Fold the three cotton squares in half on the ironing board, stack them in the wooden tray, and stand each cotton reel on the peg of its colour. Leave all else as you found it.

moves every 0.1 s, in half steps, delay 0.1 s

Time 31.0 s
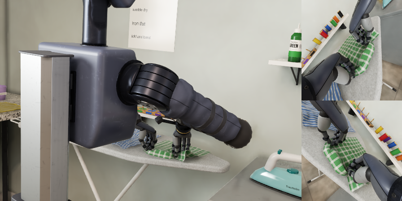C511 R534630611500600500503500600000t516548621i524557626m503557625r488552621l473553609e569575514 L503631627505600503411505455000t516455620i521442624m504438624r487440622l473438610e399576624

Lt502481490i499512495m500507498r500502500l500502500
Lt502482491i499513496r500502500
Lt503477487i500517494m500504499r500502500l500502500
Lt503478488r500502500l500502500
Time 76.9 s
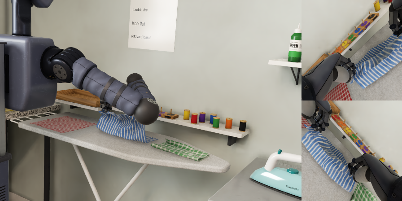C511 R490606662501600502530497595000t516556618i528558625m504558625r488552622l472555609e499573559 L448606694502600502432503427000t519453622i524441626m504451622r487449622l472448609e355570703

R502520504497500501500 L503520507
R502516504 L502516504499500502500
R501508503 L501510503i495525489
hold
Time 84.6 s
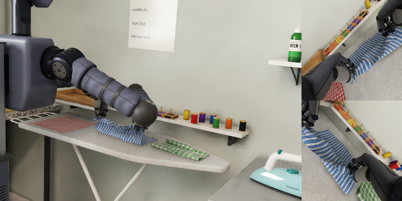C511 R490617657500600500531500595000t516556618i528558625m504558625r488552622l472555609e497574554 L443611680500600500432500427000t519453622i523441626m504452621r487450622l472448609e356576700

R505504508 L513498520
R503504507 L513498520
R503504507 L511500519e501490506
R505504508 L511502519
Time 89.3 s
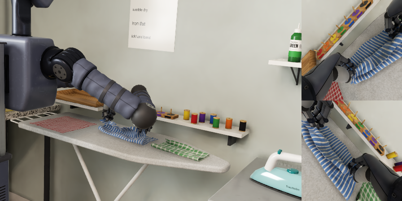C511 R493621661498600494530506595000t516556618i528558625m504558625r488552622l472555609e497578561 L450617691491599490433486427000t519453622i523441626m504452621r487450622l472448609e360574699

R499496497 L492488490
R498496496 L492488490
R498498496 L492488487
R498498496 L491488485
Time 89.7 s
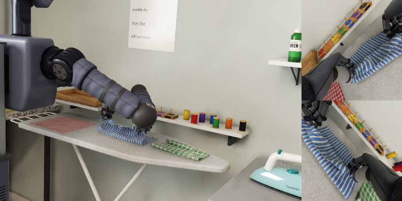C511 R493620661498600494530506595000t516556618i528558625m504558625r488552622l472555609e497578561 L449614688491599490433487427000t519453622i523441626m504452621r487450622l472448609e359574699

R498498496 L491488485
R496498495 L489490483
R496496495 L489494481
R496496495 L489496481499500502500
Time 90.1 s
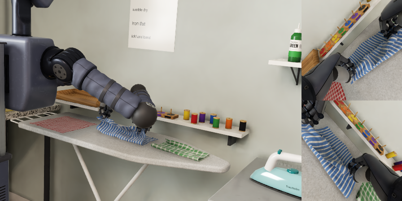C511 R492620660498600494530506595000t516556618i528558625m504558625r488552622l472555609e497577560 L447612685491599490433487427000t519453622i523441626m504452621r487450622l472448609e359574700

R496498495 L487500480e499498502
R495498497 L488504475
R495498497 L484508473
R496496495 L484510473
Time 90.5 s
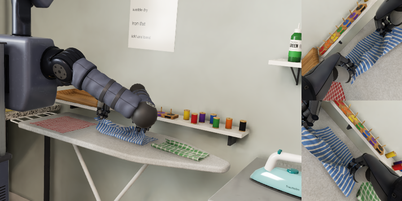C511 R491619659498600494530506595000t516556618i528558625m504558625r488552622l472555609e497576559 L444612680490599490433486427000t519453622i523441626m504452621r487450622l472448609e359574700

R496496495 L486510474
R495498497 L490510479
L497508491
L501504503
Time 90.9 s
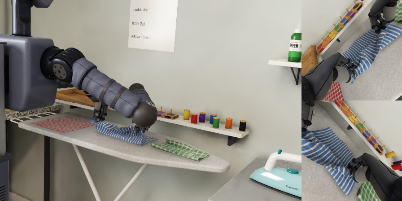C511 R491619658498600494530506595000t516556618i528558625m504558625r488552622l472555609e497576558 L441614675490599490433486427000t519453622i523441626m504452621r487450622l472448609e358576699

R504502505 L507502514
R506504509 L511502524
R506506509 L512502525
R506506506 L511500524
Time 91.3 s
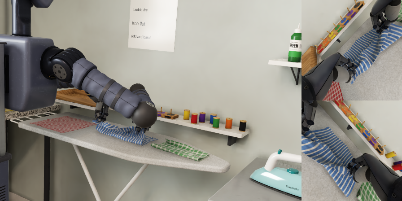C511 R491620659498600494530506595000t516556618i528558625m504558625r488552622l472555609e497576559 L443615678490599490433486428000t519453622i523441626m504452621r487450622l472448609e358576699

R504504505 L510502521499500502500
R504504505 L510504518496500502500
R504504505 L509504515496500502500
R504504505 L507504514495500504500
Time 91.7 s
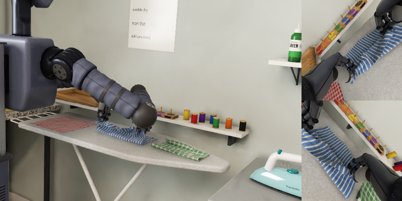C511 R493621660498600494530507595000t516556618i528558625m504558625r488552622l472555609e497577560 L445616683489599488433483428000t519453622i523441626m504452621r487450622l472448609e358576699

R502502504 L507504512495500504500
R502502504 L506504509498500503500
L504502505
hold
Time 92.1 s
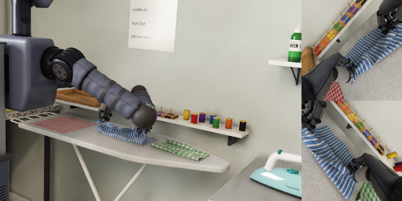C511 R493621661498600494530507595000t516556618i528558625m504558625r488552622l472555609e497578561 L447617685486598485433480428000t519453622i523441626m504452621r487450622l472448609e360575699

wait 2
Rt503519488i492480491m501489495r500501500
Rt501505497i492487495m501493497r500502500l500502500
Rt499486505i493497499m501499500r500506500l500506500
Rt499479507i495501500m501501500r500507500
R500498500t500477507i496499499m501501500r500505500l500505500
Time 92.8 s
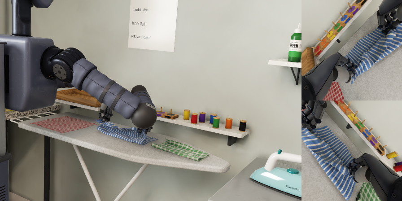C511 R493621661498600494530506595000t515551619i523560626m504559626r488557621l472559609e497578561 L447617685486598485433480428000t519453622i523441626m504452621r487450622l472448609e360575699

Rt500483504
Rt500493501i499503500m500503500r500503500l500504500
R499500502t500499500i501503500
hold
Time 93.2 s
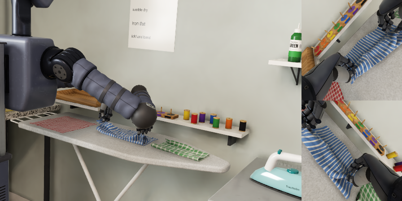C511 R493621661498600494530506595014t515530625i520560625m504560625r488561621l472563609e497578561 L447617685486598485433480428000t519453622i523441626m504452621r487450622l472448609e360575699

Rt500501499
R502498501t500498499i500503500m500503500r500503500l500502500
Ri500502500
R501498503t500496500i500504500m500505500r500504500l500504500
